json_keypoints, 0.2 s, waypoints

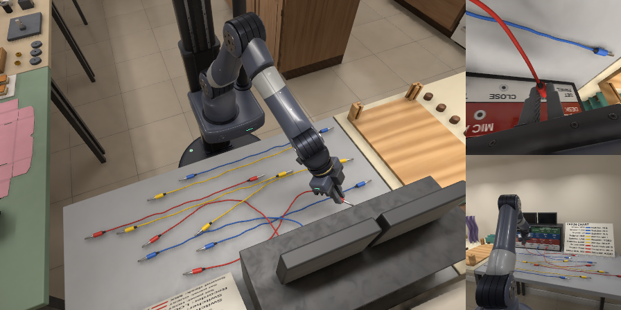R 657 180 91, 46 35 -82, -60 80 0, 12. Base. Camera 927 -212 886, -56 16 -82, 36 93 -6
{"arm": {"points": [601.1, 137.6, 188.7, 666.2, 166.7, 90.8, 646.9, 192.3, 90.9]}, "base": [0.0, 0.0, 0.000]}

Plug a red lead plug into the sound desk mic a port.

{"arm": {"points": [594.0, 124.6, 194.9, 659.7, 149.0, 97.0, 650.2, 166.6, 97.1]}}
